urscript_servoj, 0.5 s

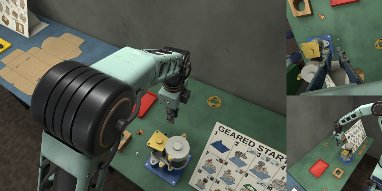R joints 4 27 11 101 -6 52 -86, 519 43 1054, 0 0 -100, 99 11 0, 19. Torso joints 442. Base. Camera 163 -159 1719, 45 42 -79, 58 -81 -10
servoj([0.0643, 0.4790, 0.1952, 1.7612, -0.1112, 0.9127, -1.5036])
rq_move(221)
set_torso([0.442])
set_base([0.000, 0.000, 0.0000])

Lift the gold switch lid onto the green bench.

servoj([-0.0595, 0.3640, 0.0445, 1.8231, -0.0192, 0.9663, -0.7476])
rq_move(189)
